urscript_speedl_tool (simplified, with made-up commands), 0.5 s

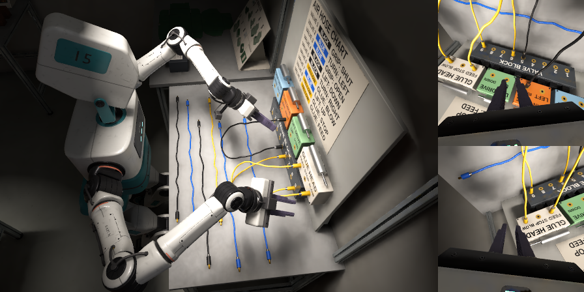R 220 804 336, 75 64 15, 17 -41 89, 25. L 198 809 671, 76 65 -9, -24 41 88, 25. Base. Camera 1037, 0 82 58, 100 0 0

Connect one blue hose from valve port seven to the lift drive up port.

right: speedl(in_tool([-0.049, -0.076, -0.002, 0.55, -0.24, 0.27]), a=5)
right: rq_move(205)
left: speedl(in_tool([-0.066, 0.124, -0.049, -0.57, -0.24, -0.31]), a=5)
left: rq_move(205)
set_base([0.000, 0.000, 0.000])
